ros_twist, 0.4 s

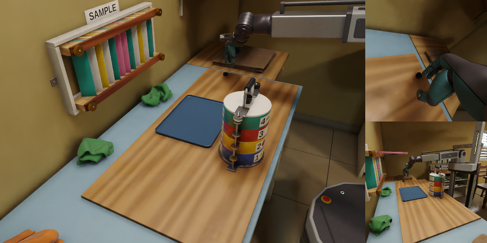R 721 -368 110, 1 1 -100, 22 -98 -1, 38, tips 15 21 122, 24 74 123, 6 74 123, -8 32 78, -19 32 71. Base. Camera 817 840 640, 8 -81 -58, -100 -9 -2

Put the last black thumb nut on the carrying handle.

twist: {linear: {x: 0.018, y: -0.146, z: -0.104}, angular: {x: -0.02, y: 0.04, z: 0.08}}
gripper: {position: 0.038}
thumb: {thumb_x: 0.000, thumb_y: 0.000, thumb_z: 0.000}
index: {index_x: 0.000, index_y: 0.000, index_z: 0.000}
middle: {middle_x: 0.000, middle_y: 0.000, middle_z: 0.000}
ring: {ring_x: 0.000, ring_y: 0.000, ring_z: 0.000}
little: {little_x: 0.000, little_y: 0.000, little_z: 0.000}
cmd_vel: {linear: {x: 0.000, y: 0.000}, angular: {z: 0.000}}
